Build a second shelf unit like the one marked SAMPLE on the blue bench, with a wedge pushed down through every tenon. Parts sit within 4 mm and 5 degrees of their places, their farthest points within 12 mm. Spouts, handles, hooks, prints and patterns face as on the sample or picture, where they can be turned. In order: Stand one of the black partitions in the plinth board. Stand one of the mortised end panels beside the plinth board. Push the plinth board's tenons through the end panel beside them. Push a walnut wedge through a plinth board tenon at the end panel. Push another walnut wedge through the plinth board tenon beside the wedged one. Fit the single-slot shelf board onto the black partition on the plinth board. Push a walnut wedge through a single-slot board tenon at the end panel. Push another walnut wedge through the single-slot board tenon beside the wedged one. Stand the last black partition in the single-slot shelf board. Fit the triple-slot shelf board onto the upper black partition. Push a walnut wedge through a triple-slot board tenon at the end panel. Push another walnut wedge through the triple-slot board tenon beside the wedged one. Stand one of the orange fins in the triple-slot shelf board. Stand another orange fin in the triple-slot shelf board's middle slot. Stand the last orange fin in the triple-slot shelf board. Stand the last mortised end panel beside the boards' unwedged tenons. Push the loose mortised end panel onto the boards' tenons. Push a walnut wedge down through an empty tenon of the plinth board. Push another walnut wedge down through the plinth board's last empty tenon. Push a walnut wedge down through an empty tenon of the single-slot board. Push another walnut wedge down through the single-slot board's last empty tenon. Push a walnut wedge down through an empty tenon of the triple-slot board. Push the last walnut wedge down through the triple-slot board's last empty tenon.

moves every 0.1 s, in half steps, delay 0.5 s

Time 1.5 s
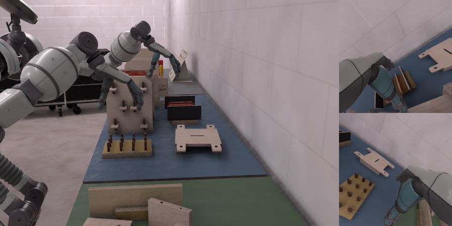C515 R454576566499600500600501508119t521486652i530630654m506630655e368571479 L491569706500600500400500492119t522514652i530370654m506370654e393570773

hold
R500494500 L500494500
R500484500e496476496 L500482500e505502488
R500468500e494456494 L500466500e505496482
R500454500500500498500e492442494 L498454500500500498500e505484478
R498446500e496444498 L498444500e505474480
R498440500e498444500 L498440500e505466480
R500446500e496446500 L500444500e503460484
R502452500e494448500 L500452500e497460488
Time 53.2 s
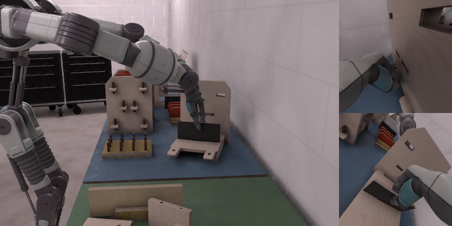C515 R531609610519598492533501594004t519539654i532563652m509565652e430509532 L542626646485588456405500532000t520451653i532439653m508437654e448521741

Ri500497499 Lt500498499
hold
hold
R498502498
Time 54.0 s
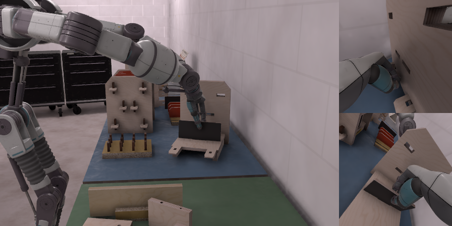C515 R532609613519598492533501594004t519540654i532564652m509565652e432509533 L542626646485588456405500533000t520451652i533439653m508437654e448522740

Rt500498500i500499499m500499499 L510416537
L507398524e500416532
Rt500499500i499500500m500501500 L502388508i499501500e501404520
R500500500i500501500 L500384500e499402516
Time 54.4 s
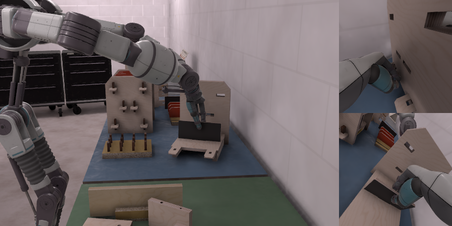C515 R532609610519598492533501594004t520543654i533566653m509568653e431509532 L542624647485588455406500533000t521450652i534436654m508437654e448521741

Rt500498499i500503500m500504500 L500384498t500498500e495410516
Rt501495499i500509501m500508501 L500386500e493416514
Rt501497499i501509501m500508501 L500380500i500501500e489418513
Rt501499500i501507502 L500380500e485422511
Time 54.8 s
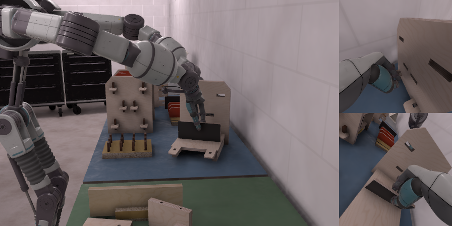C515 R531609610519598492533501594007t519539654i533566652m509567652e430509531 L544607653485588455405501533000t521450652i534436654m508437654e448509749

R498500500t501502500i501504501m500503501 L498384502
R500490500 L498388506t499504501i500495501m501494501e481446523
R500474500 L497396518t499516501i502483501m501487500
R500450500 L491426554500496500500t499521501i500478501m501476501
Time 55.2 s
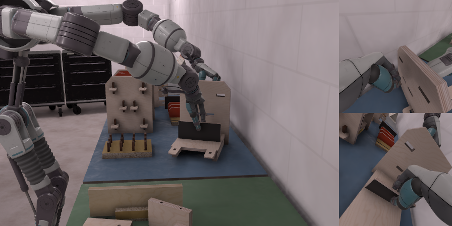C515 R531609609519598492533501594016t520536653i533572653m509574653e430509531 L544583653485588455405501533000t521450653i534436654m508437654e448490752

R500432500e493464490 L487458593500490500500t500519500i499484500m500481500
R500412502e493454490 L480480615500488502500i499489499m500488500
R500400504e491452490 L480480619498488502500
R500394502e489454487 L480482617498490500500t501502500
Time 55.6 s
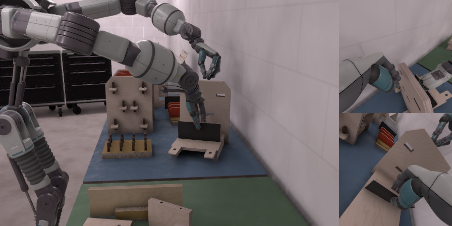C515 R531608609519598492533501594020t521537653i534578654m509578654e430509531 L543559653485588455406500533000t520452653i534434655m509433654e444475755

R500394498e489456489 L480484613500490500500
R500392498e490456492 L480484611502490502500t501500500e448500579
R502392498e490458493 L482478613502490502500
R500408502e494466498 L480484617500488502500
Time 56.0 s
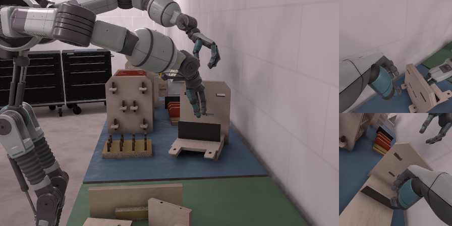C515 R531592610520598493533501594020t521537653i534578654m509578654e428502529 L541550672488588454404500527040t520473653i534413655m509412654e437467767

R500424502e494472498 L480482615500488500500e440516577
R500444500 L482480615500490500500e438522575
R500468498 L480486615500490502500
R502484500 L482480613500490500500
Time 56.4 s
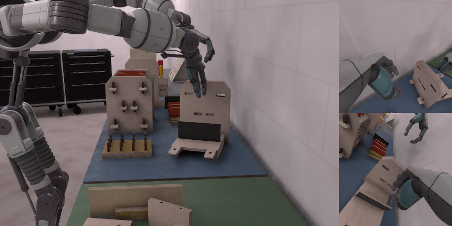C515 R532570609520598493533500594020t521537653i534578654m509578654e425493526 L537546695492588453402501519042t521474653i534411654m509411654e426464784

L482478611500488500500
L480482613500488500500e439526555
L480480613500488500500
L480482615500490502500
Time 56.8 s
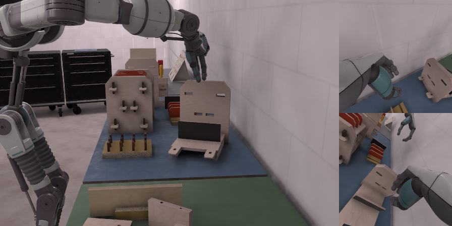C515 R531557610519598492533501594020t521537653i534578654m509578654e424487526 L533543718495588453401500511042t521473653i534411654m509411654e414467799

L482484611502490502500e448512535
L485486599502490500500e454508530
L488484581500492500500e463504522
L489492558500494500500
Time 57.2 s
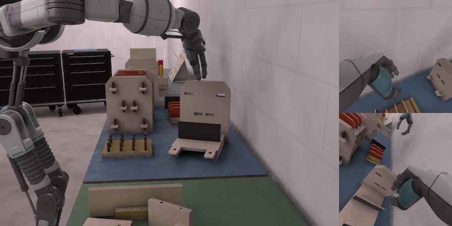C515 R531555609519598493533501594020t521537653i534578654m509578654e424486526 L530539741499588452400501503042t521473653i534411654m509411654e402470811

L494494538
L497500518
hold
hold
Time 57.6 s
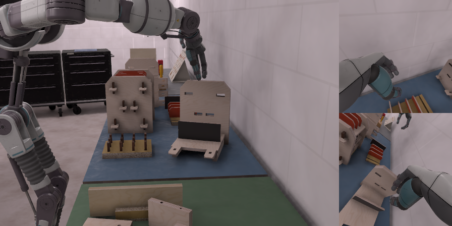C515 R531555610519598492533501594020t521537653i534578654m509578654e424486526 L527535763503588453400501496042t521473653i534411654m509411654e391473819

hold
hold
B500501500
B500504500
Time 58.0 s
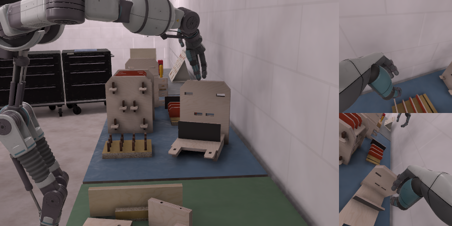C515 R531555610519598492533501594020t521537653i534578654m509578654e424486526 L526534770503588453400501494042t521473653i534411654m509411654e387475822

L500500502 B500508500
B500513500
B500517500
B501521500
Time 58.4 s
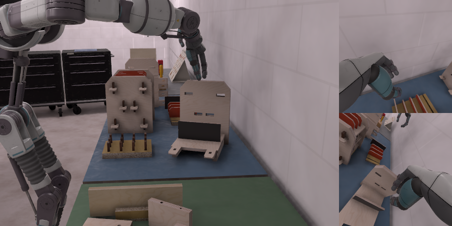C515 R531555610519598492533501594020t521537653i534578654m509578654e424486526 L526534770503588453400501494042t521473653i534411654m509411654e387475822

B501525500
B501529500
B500532500
B500534500
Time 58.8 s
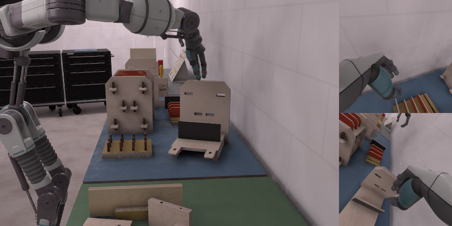C515 R531556613519598493533501594020t521537653i534578654m509578654e424486528 L525534773503588453400501494042t521473653i534411654m509411654e387475825

B500536500
B501538500
B501540500
B501541500
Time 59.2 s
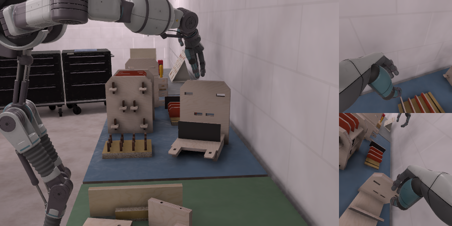C515 R531556623519598493533501594020t521537653i534578654m509578654e423486538 L525534784503588453400500494042t521473653i534411654m509411654e386475834

B501541500
B501541500
B500540500
B500539500
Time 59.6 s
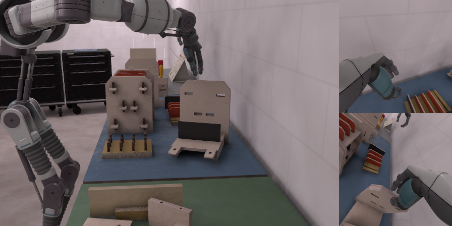C515 R529555638519598493533501594020t521537653i534578654m509578654e422486553 L523534799504588453400501494042t521473653i534411654m509411654e385475849

B500538500
B501536500
B501533500
B501529500
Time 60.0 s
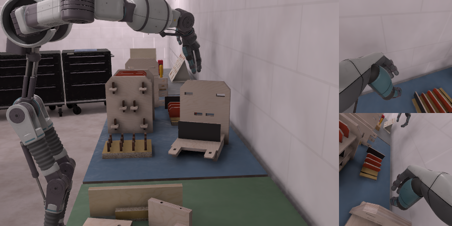C515 R528555655519598492533501594020t521537653i534578654m509578654e421486569 L523534816503588453400501494042t521473653i534411654m509411654e384475865

B500526500
B500523500
B500519500
B500515500
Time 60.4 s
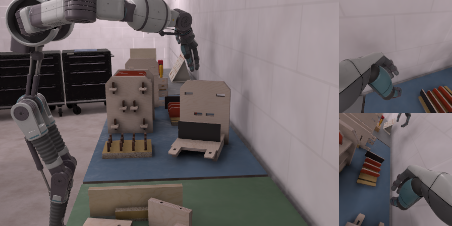C515 R527555670519598492533501594020t521537653i534578654m509578654e420486585 L521534831504588453400501494042t521473653i534411654m509411654e383475881

B500510500
B500506500
hold
hold
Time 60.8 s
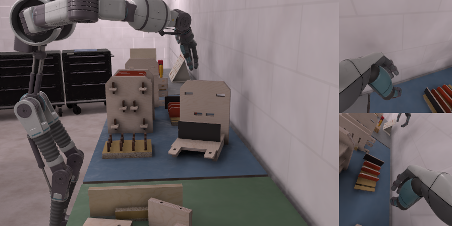C515 R526555682519598492533501594020t521537653i534578654m509578654e419486598 L521534842503588453400501494042t521473653i534411654m509411654e382475894

hold
hold
hold
hold
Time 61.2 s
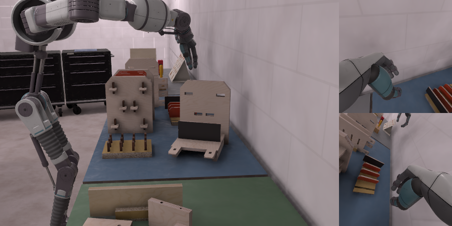C515 R526555685519598492533501594020t521537653i534578654m509578654e419486600 L520535845503588453400500494042t521473653i534411654m509411654e381475896

Rt501499500i500502501
Rt500490502i499514503m499494496
Rt500472503i496530503m498478473
Rt500462501i492540500m499478454
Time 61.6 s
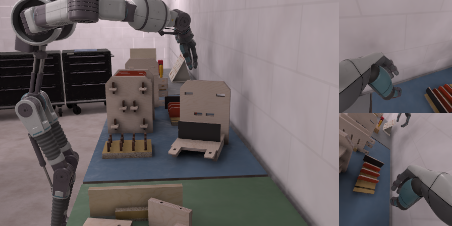C515 R526555684519598493533501594020t521537653i534578654m509578654e419486600 L520534844503588453400501494042t521473653i534411654m509411654e381475896

Rt501462497i489536495m500485453
Rt501474496i493521495m501498468
Rt500486497i495509497m501500485
Rm501501493
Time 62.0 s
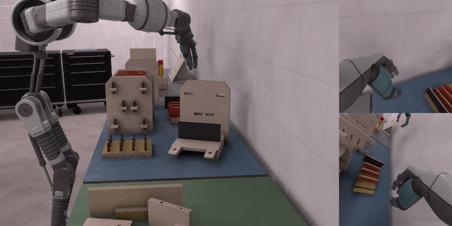C515 R526555684519598492533501594028t521532654i533587657m508574651e419486600 L520534845503588453400501494042t521473653i534411654m509411654e381475896

Ri499502499
R492504494500502500500t500503501i500497501
R475512479498508498500t500507501i500494501
R454524462496514494500t500510501i500491500
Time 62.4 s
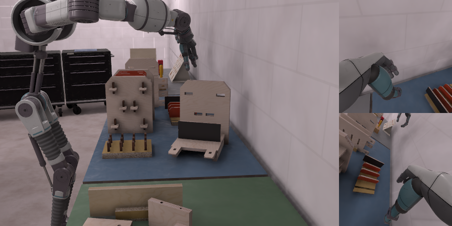C515 R526555684519598492533501594081t522489653i523626654m508554597e419486600 L520534845503588453400501494042t521473653i534411654m509411654e381475896

R435536445494520492500t500511500i500490500
R425542432494526492500t500510500i500491500e419502438
R426546426494528492500t500510500i500490500e415506440
R430548426495530490500t500511500i500490500
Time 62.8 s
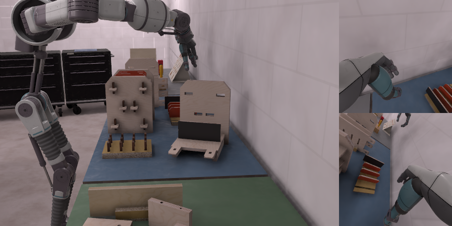C515 R525556684519598492534501594081t522488652i522625654m509554593e418486600 L521534845503588453400500494042t521473653i534411654m509411654e381475896

R436554425493530490500t500511500i500489500
R442556421493532490500t500511500i500489500
R446556417493532490500t500511500i500489500
R452558415491534490500t500510500i501489500
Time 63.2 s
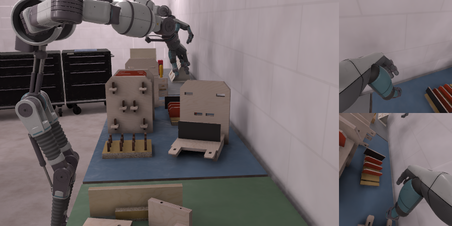C515 R512563672523596485548502587061t522502653i522612655m509554593e405487590 L520534845503588453400501494042t521473653i534411654m509411654e381475896

R460558416491536488500t500509500i501490500
R468560416491536488500t500509500i501489500
R472562414491536488500t500509500i501489500
R474562415491536488500t500510500i501494500
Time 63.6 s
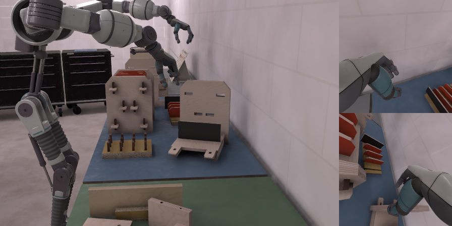C515 R500574656525594475566502575041t522515653i522598655m509554593e388491579 L520534845503588453400501494042t521473653i534411654m509411654e381475896

R472562412491536488500t500510500i500496500
R468562412491536488500t500500499i500498500
R464562412489536487500t500505498i501490498m500500498e484508495
R462562414489536487500t500501500i500498500m499500500
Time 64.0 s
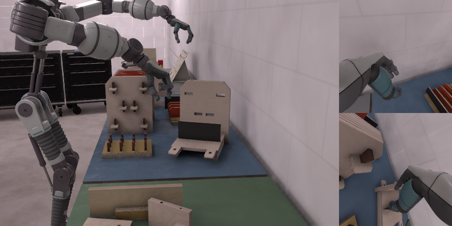C515 R491585638525590464583500556022t522527653i523585655m509554593e375498573 L520534845503588453400501494042t521473653i534411654m509411654e381474896

R462558414491536488500m500500501
R462556420491534490500t500501501
R466550430492528492500t500503499i500497499m501500500
R472542451494520494500t501511497i502489497m500500496
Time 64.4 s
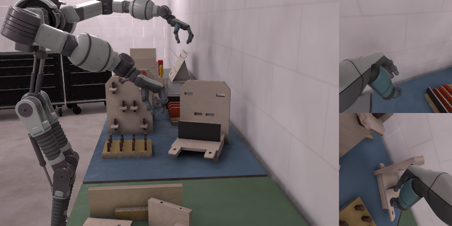C515 R485598620522585452594495534012t522534653i523579655m509554593e368503571 L520534845503588453400501494042t521473653i534411654m509411654e381474896

R483534471496512496500t500501500i500501500m499500500
R493524490t500503500i500499500m499500500
R500510498498502500500t500507498i501494498m500500497
R500504500t501511497i502489497
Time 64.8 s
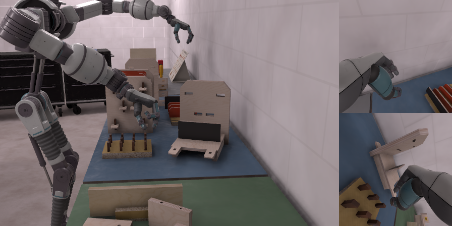C515 R477609603516580443599489511008t522537653i523577655m509554593e366505571 L520534845503588453400501494042t521473653i534411654m509411654e381475896

Rt499495502i499507502m500500502
Ri498511503m500500503
Rm500500504
hold
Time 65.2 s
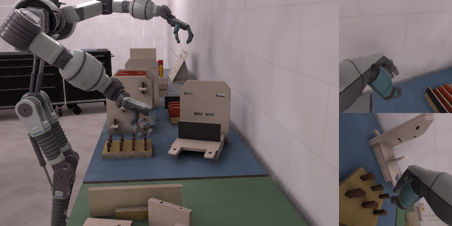C515 R473615597514579440599486504001t522542652i524573654m508554592e367506571 L520534845503588453400501494042t521473653i534411654m509411654e381475896

hold
hold
hold
hold
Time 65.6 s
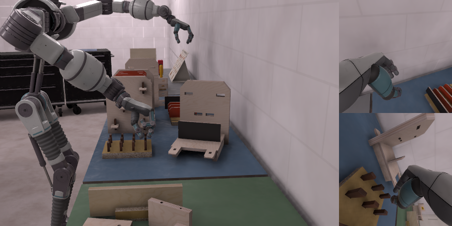C515 R473615597513579440599486504004t521541653i524576655m508554592e367506571 L520534845503588453400501494042t521473653i534411654m509411654e381475896

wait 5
R500520500
R502540500
R502548502
R502536502
R500518500
hold
hold
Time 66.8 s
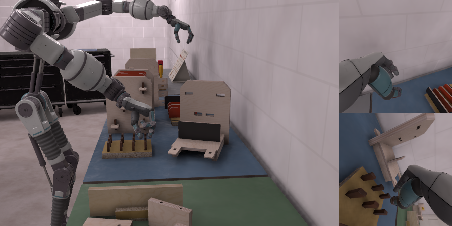C515 R473616597513579440599486504006t521539654i524577655m508554593e368507571 L520534845503588453400501494042t521473653i534411654m509411654e381475896

Rt500503500i500499500
Rt500507500i500496500
hold
Rt500506499i500495500
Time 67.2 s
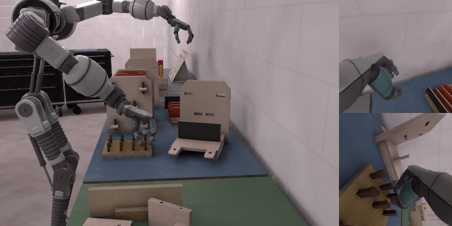C515 R474624597513579440599486504006t521539654i524577655m508554593e373509573 L521534845503588453400500494042t521473653i534411654m509411654e381475896

R500500500t500505499i500495500
Rt500501500i500499500
Rt501505498i501496498m500500499
Rt501509497i501492497m500499496
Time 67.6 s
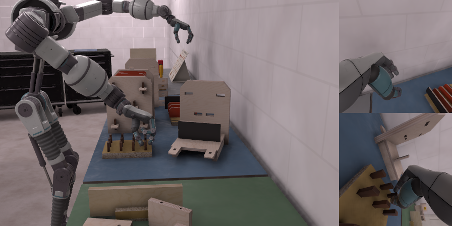C515 R474624597513579440599486504003t521542654i524576655m508554593e373509573 L520534845503588453400501494042t521473653i534411654m509411654e381475896

Rt502512496i502489496
Rm500500496
Rm500500496
Rm500500496
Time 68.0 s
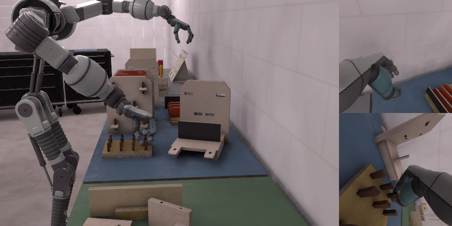C515 R474624597513579440599486504000t521546653i524573656m508554593e373509573 L520534845503588453400501494042t521473653i534411654m509411654e381475896

Rm500500496
hold
R500488500m500500496
R500468500
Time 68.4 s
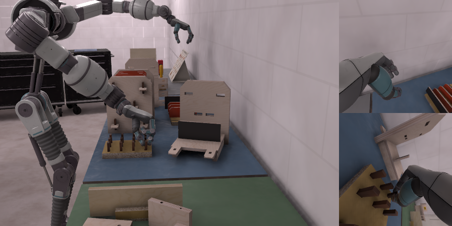C515 R474624597513579440599486504000t521547653i524572654m509554589e373509573 L520534845503588453400501494042t521473653i534411654m509411654e381475896

R500446500m500500496
R500436500
R500424500m500501498
R500410500
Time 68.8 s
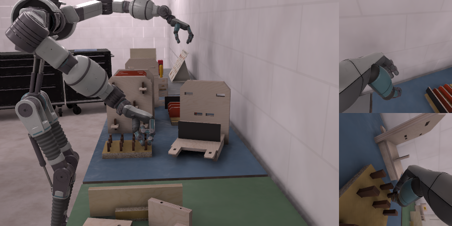C515 R474624597513579440599486504000t521547653i524572654m509554584e373509573 L520534845503588453400501494042t521473653i534411654m509411654e381475896

R500398500
R500390500
R500388500
R500386500
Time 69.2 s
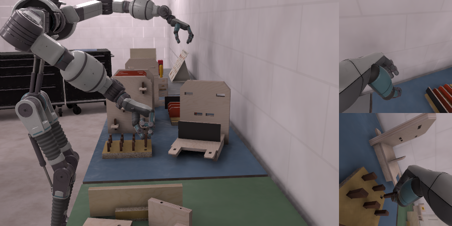C515 R474615598513579440599486504000t521547653i524572654m509554580e367507571 L520534845503588453400501494042t521473653i534411654m509411654e381475896

R502386500
R502386500
R502386500
R500386500
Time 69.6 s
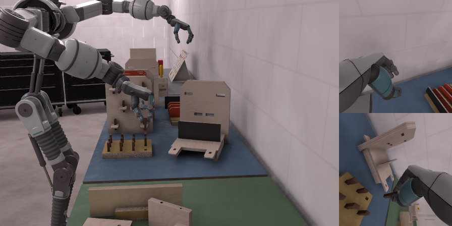C515 R474595598513579440599486504000t521547653i524572654m509555579e356504569 L520534845503588453400500494042t521473653i534411654m509411654e381475896

R508394504
R523410513498504498500
R551438527496508496500
R578470544496510492500
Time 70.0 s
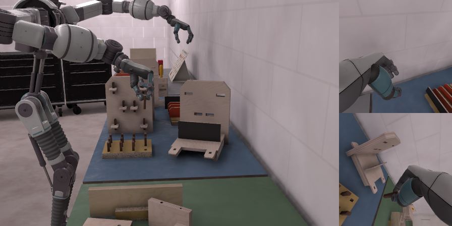C515 R474572598513579440599486504000t521547653i524572654m509555579e348502567 L520534845503588453400500494042t521473653i534411654m509411654e381475896

R597496555497512490500e633484527
R603504559495512490500
R603498557495512490500
R599502559497512490500
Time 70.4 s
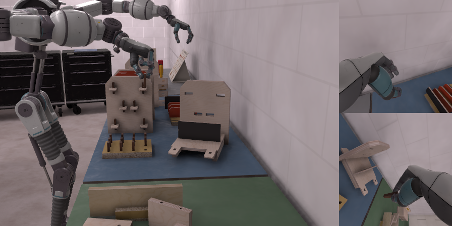C515 R476550599513579440599486503000t521547653i524571654m509555579e347501567 L520534845503588453400501494042t521473653i534411654m509411654e381475896

R597502559497512490500e627488559
R597502559495512490500e621488564
R599502557495512490500e613492568
R599504559495512488500e608498574
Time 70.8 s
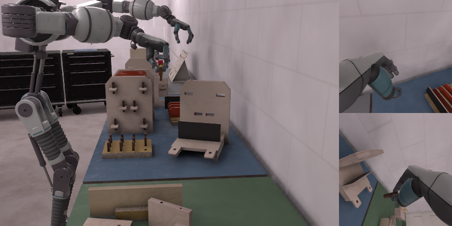C515 R493547608513576437598480496000t521547653i524572654m509555579e370498572 L521535845503588453400500494042t521473653i534411654m509411654e382475896

R599504557497512488500e604502579
R599502559497512490500e598506583
R599500557497510490500e594506589
R597504557495510490500e589510595
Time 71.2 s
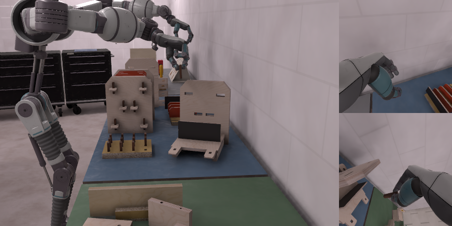C515 R513547619512574434596474488000t521547653i524571654m509555579e396495583 L520534845503588453400500494042t521473653i534411654m509411654e381475896

R591504553495510490500e578512590
R580502546497508490500e564510583
R560504535498506492500
R541500522498504494500
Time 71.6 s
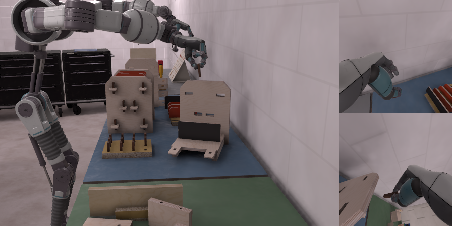C515 R534547631511571431592466480000t521547653i524571654m509555579e418495599 L521534845503588453400501494042t521473653i534411654m509411654e381474896

R521502511498502496500
hold
R502500498
hold
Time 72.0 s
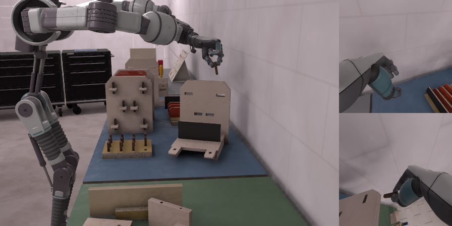C515 R552548641510569428588460474000t521547653i524571654m509555579e434497617 L520535845503588453400500494042t521473653i534411654m509411654e382475896

hold
hold
hold
Re502486502
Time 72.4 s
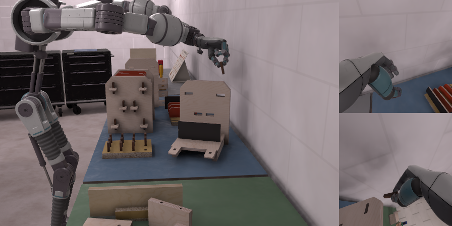C515 R558548645510568427586458472000t521547653i524571654m509555579e439498624 L520534845503588453400500494042t521473653i534411654m509411654e381474896

R500500500e504464508
Re505446512
Re505440516
Re505442520
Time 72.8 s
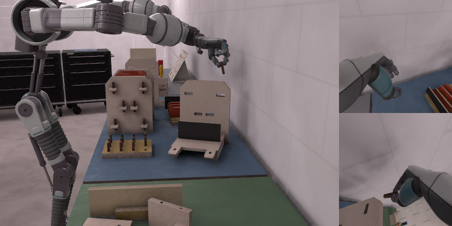C515 R558548644510568427586457473000t521547653i524571654m509555579e438498624 L520534845503588453400500494042t521473653i534411654m509411654e381474896

Re505442522
Re505440526
Re506444530
Re504442532
